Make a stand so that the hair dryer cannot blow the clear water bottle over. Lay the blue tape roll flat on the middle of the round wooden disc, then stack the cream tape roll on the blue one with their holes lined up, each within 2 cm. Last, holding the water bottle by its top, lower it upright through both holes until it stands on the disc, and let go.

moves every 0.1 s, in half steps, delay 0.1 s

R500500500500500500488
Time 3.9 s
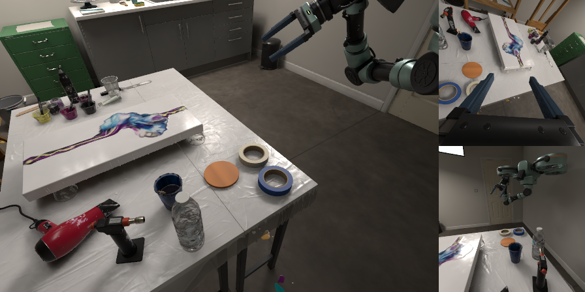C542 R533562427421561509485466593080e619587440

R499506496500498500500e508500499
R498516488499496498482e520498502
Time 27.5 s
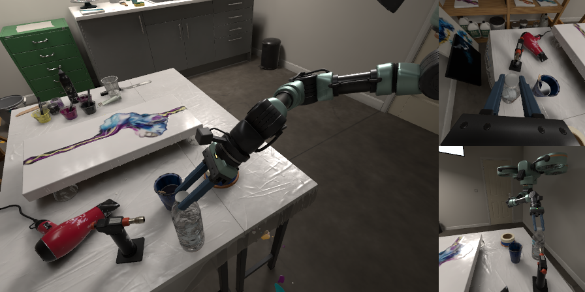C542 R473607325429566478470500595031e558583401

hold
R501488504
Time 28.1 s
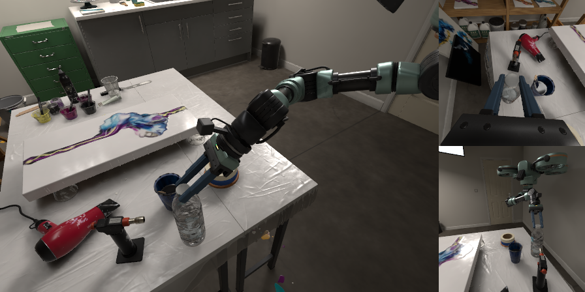C542 R475600330428566479472500596031e559580406

R529454594500520500500
R532462601500522500500
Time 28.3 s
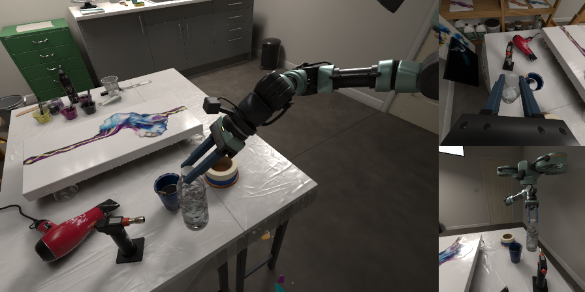C542 R478594339427566483478500598031e562578412

R533470603500522500500
R533472605500524500500
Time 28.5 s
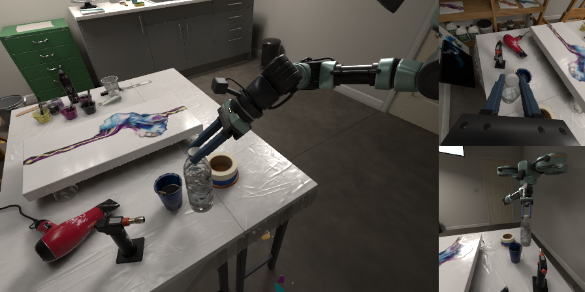C542 R482591351426566490486500599031e567578418

R535478604501524497500
R534482602501522497500
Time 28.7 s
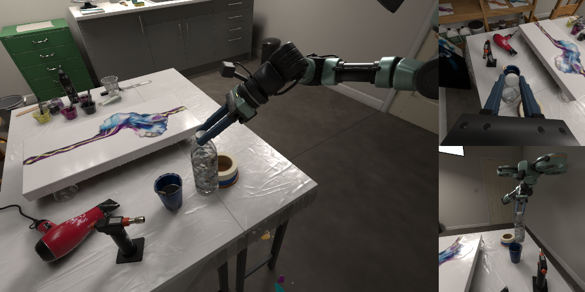C542 R487587365425566498497500600031e572577423

R533488597500520500500
R527500582500518500500
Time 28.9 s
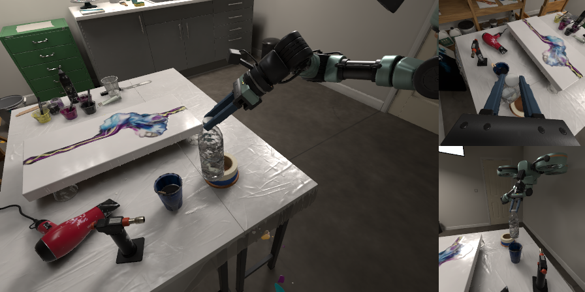C542 R491586376425566504505500600031e577578428

R520510561500514500500
R512516536500510500500
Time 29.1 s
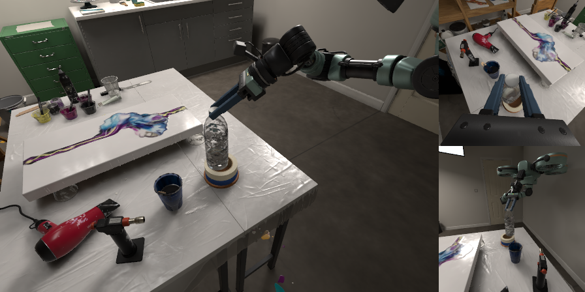C542 R493586382426566507509500600031e582579431

R506516517500506500500
R502510506
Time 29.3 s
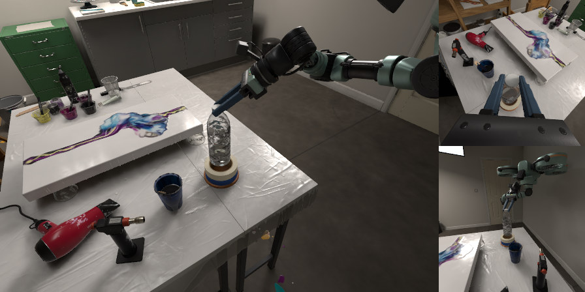C542 R494588385426566509512500599031e583581431

hold
hold
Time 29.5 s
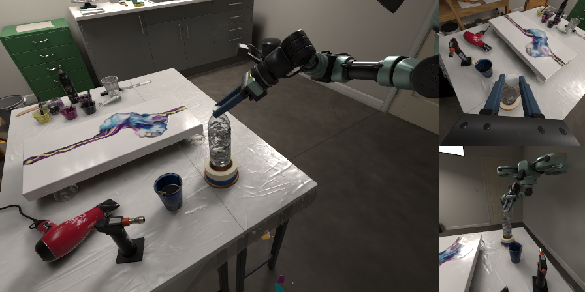C542 R494589385426566510513500599031e583581431

hold
R497504499
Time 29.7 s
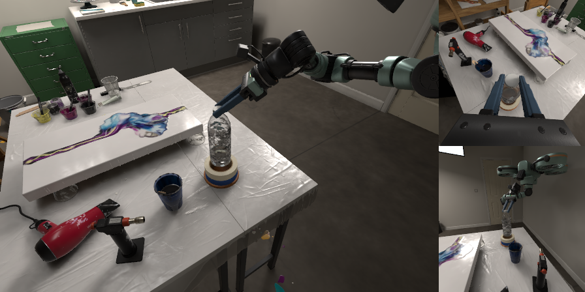C542 R494589385426566510513500599031e583581431

R497512499
R499522498
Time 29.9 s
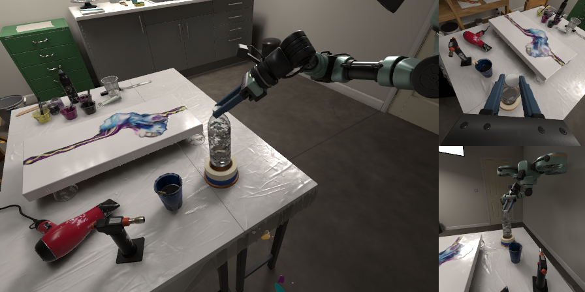C542 R493590385426566510513500599031e584582431

R500528500
R500532500
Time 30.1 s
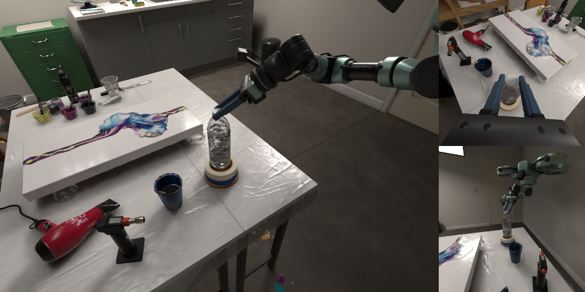C542 R493594385426566510513500599031e585584431

R500534500
R502534499
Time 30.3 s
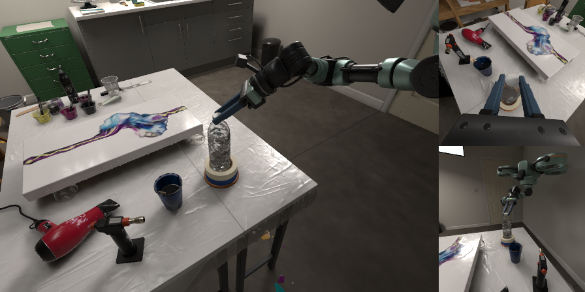C542 R493597385426566510513500599031e586586431

R502532499
R500526500
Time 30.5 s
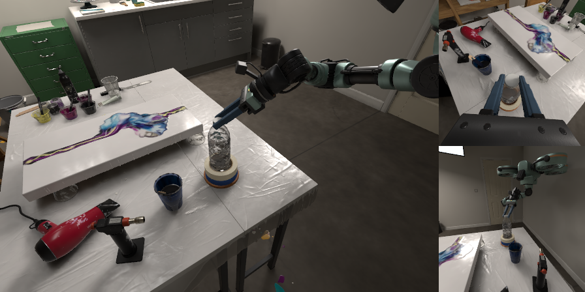C542 R493601385426566510513500599031e587588431

R500520500
R501512502
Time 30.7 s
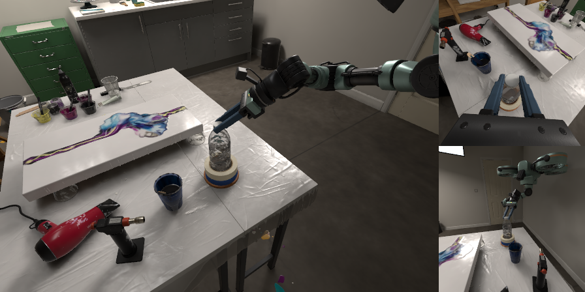C542 R493603385426566510513500599031e588590430

R500508500500502500533
R500504500
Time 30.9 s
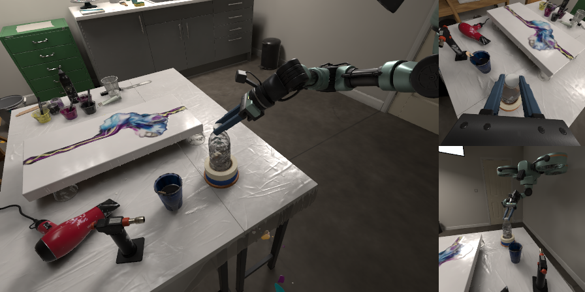C542 R493605385426566510513500599031e588590430

hold
hold
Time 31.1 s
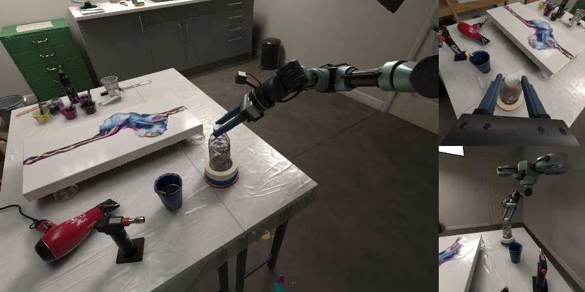C542 R493605385426566510514500599063e588590430

hold
hold
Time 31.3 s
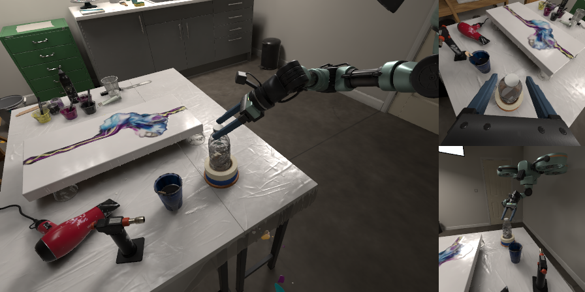C542 R493605385426566510514500599064e588590430

hold
hold
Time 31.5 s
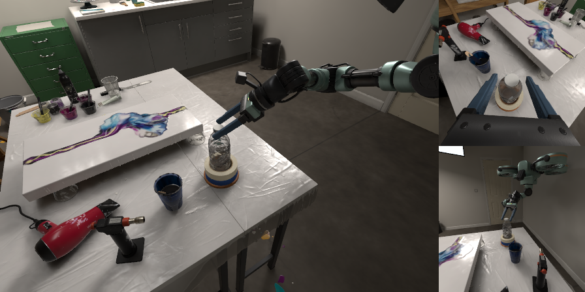C542 R493605385426566510514500599064e588590430

R506494500
R512484498
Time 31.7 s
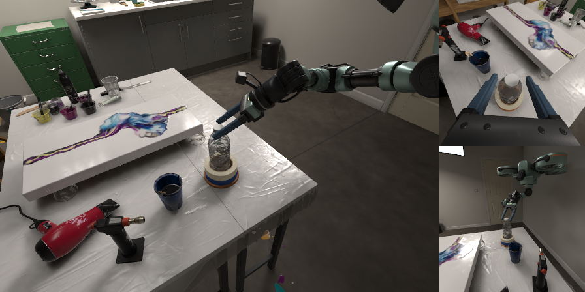C542 R493605385426566510514500599064e588590430

R520468497
R530452494
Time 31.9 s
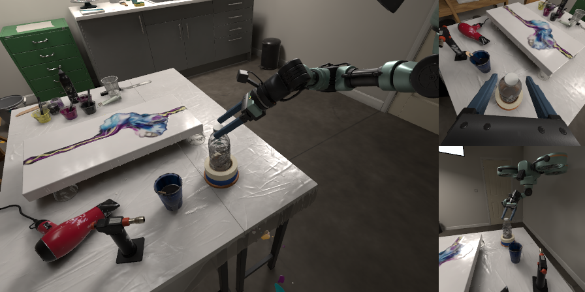C542 R496601385426566510514500599064e588589431

R539440495
R544434494
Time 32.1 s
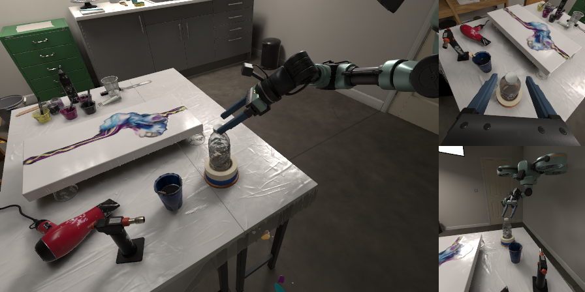C542 R500594384426566510514500599064e588586432

R540440495
R532452495
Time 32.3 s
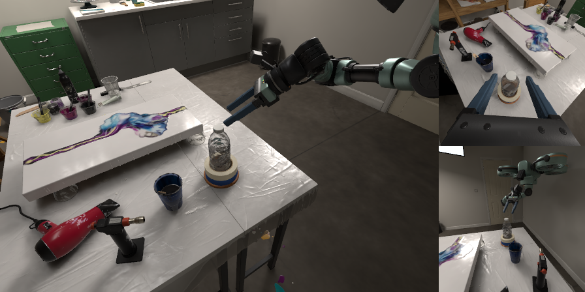C542 R504589384426566510514500599064e587582433

R520468497e497468509
R512480498e501468510
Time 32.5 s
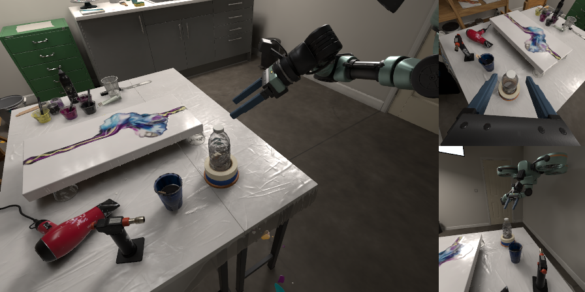C542 R508584383426566510514500599064e587579434

Re502482506
R502498499
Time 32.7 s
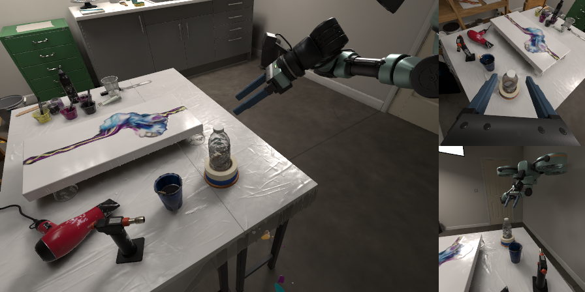C542 R508582383426566510514500599064e587577435

hold
hold
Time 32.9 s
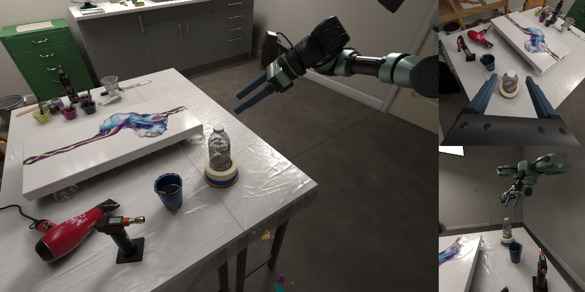C542 R508582383426566510514500599064e587577435

hold
hold
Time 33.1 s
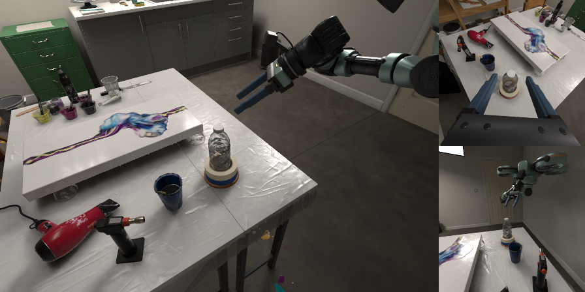C542 R508582383426566510514500599064e587576435

hold
hold
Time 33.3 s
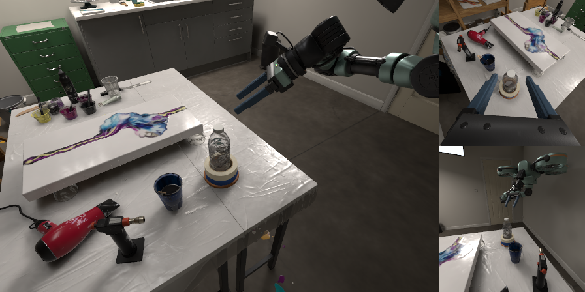C542 R508582383426566510514500599064e587577435

hold
hold
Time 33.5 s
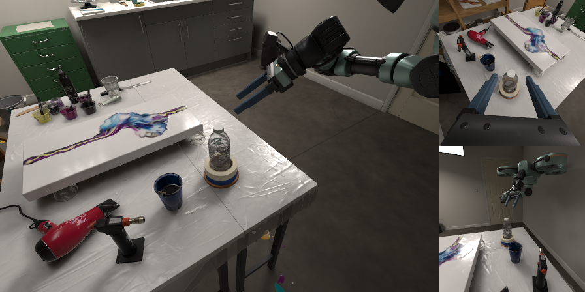C542 R508582383426566510514500599064e587577435

done
